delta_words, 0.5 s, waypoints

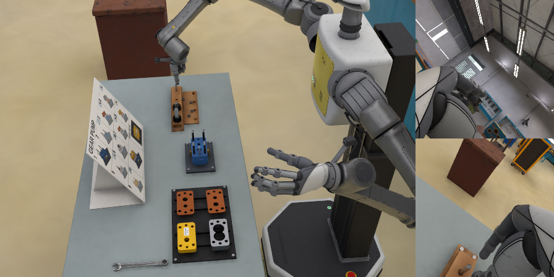R -173 1192 1744, 0 100 -2, -7 2 100, 9, tips 15 32 135, 17 69 136, 7 47 80, -11 44 71. L 111 786 804, -91 -14 40, 36 24 90, 104, tips 9 10 133, 25 -112 135, 7 -113 135, -11 -113 131. Base. Camera 1279, -2 66 75, 100 3 0

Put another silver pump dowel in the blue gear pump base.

R left 7 down 32 away 1 open 1t500500500i500500500m500500500r500499500 L right 0 tipaway 0
